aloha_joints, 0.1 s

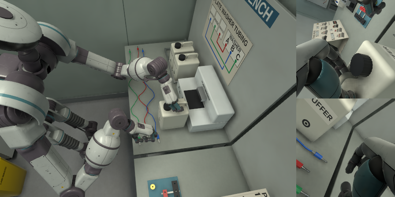R joints 38 31 -26 135 6 -105 21, 571 -202 966, 7 -31 -95, 99 12 4, 11, tips 24 36 133, 26 80 136, 8 54 93. L joints 60 15 -29 108 42 -83 -46, 751 -14 1063, 54 6 -84, -14 99 -3, 42, tips 22 -27 153, 29 -89 154, 6 -89 154. Torso joints 503. Base. Camera 593 -540 1894, -1 56 -83, 100 1 -1
[1.056, 0.270, -0.513, 1.892, 0.741, -1.452, -0.809, 0.35, 0.022, -0.027, 0.153, 0.029, -0.089, 0.154, 0.006, -0.089, 0.154, 0.658, 0.540, -0.458, 2.361, 0.111, -1.838, 0.373, 0.09, 0.024, 0.036, 0.133, 0.026, 0.080, 0.136, 0.008, 0.054, 0.093, 0.503, 0.000, 0.000, 0.000]

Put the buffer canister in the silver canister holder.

[1.058, 0.271, -0.520, 1.882, 0.732, -1.454, -0.812, 0.31, 0.022, -0.031, 0.153, 0.030, -0.087, 0.154, 0.006, -0.086, 0.154, 0.663, 0.538, -0.457, 2.359, 0.113, -1.839, 0.372, 0.09, 0.024, 0.036, 0.133, 0.026, 0.080, 0.136, 0.008, 0.054, 0.092, 0.502, 0.000, 0.000, 0.000]
